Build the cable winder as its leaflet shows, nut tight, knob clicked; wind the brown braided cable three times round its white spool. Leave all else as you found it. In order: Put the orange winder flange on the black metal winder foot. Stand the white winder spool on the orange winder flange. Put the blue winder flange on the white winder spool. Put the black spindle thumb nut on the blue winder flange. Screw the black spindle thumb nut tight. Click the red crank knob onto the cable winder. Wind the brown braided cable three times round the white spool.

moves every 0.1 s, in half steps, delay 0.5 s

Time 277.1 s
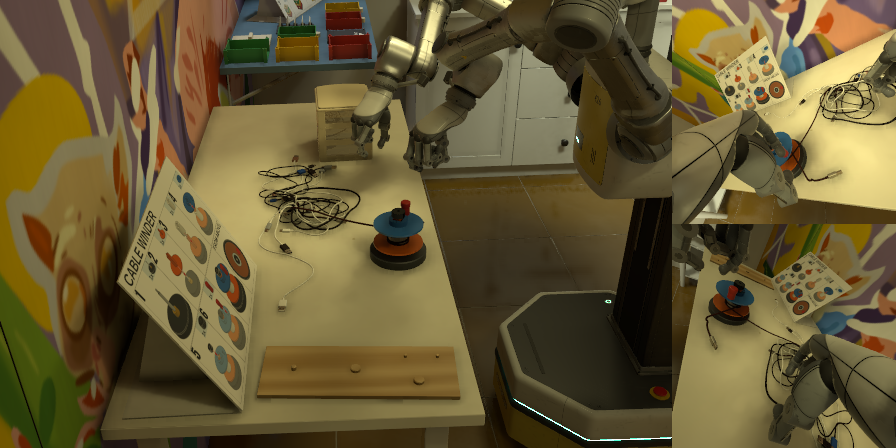C530 R516682645500600500436499423030t515519622i516583624m507547580r489544571e574607739 L543671597499600501586500550011t517469622i518429624m507453580r489456571e598576542

hold
hold
hold
hold
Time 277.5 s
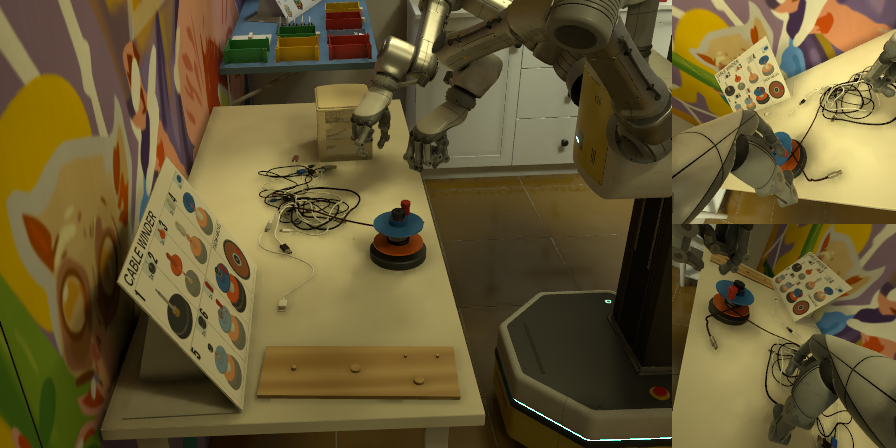C530 R516682645500600500436499423030t515519622i516583624m507547580r489544571e574607739 L543671597499600501586500550011t517469622i518429624m507453580r489456571e598576542

done
